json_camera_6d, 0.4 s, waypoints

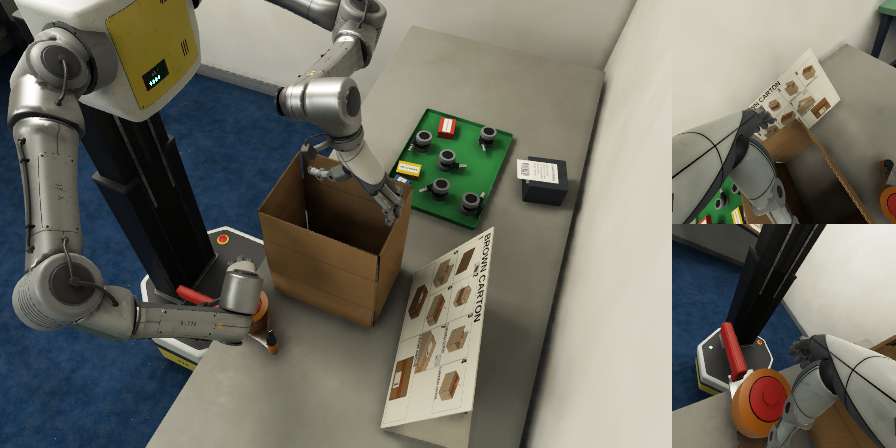R -223 174 1254, 1 60 80, -23 -77 59, 104, tips 8 -20 129, 26 129 124, 7 123 129, -11 120 127. L 22 -46 1040, -30 45 84, -87 -50 -5, 104, tips 6 39 115, 24 -142 111, 6 -143 112, -12 -143 108. Base. Camera 1992, -1 -60 -80
{"right": {"position": [-0.223, 0.174, 1.254], "rotation": [-0.974, 0.187, -0.127, -0.226, -0.774, 0.591], "gripper": 0.104, "thumb": [0.008, -0.020, 0.129], "index": [0.026, 0.129, 0.124], "middle": [0.007, 0.123, 0.129], "ring": [-0.011, 0.120, 0.127]}, "left": {"position": [0.022, -0.046, 1.040], "rotation": [-0.399, 0.742, -0.539, -0.865, -0.499, -0.046], "gripper": 0.104, "thumb": [0.006, 0.039, 0.115], "index": [0.024, -0.142, 0.111], "middle": [0.006, -0.143, 0.112], "ring": [-0.012, -0.143, 0.108]}, "base": [0.000, 0.000, 0.000]}

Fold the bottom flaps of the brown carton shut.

{"right": {"position": [-0.256, 0.141, 1.149], "rotation": [-0.996, -0.071, 0.061, 0.094, -0.799, 0.594], "gripper": 0.104, "thumb": [0.008, -0.022, 0.126], "index": [0.025, 0.132, 0.122], "middle": [0.007, 0.126, 0.128], "ring": [-0.011, 0.125, 0.124]}, "left": {"position": [0.017, -0.033, 1.042], "rotation": [-0.399, 0.742, -0.538, -0.865, -0.499, -0.047], "gripper": 0.104, "thumb": [0.006, 0.040, 0.115], "index": [0.024, -0.142, 0.112], "middle": [0.007, -0.143, 0.112], "ring": [-0.012, -0.143, 0.108]}, "base": [0.000, 0.000, 0.001]}
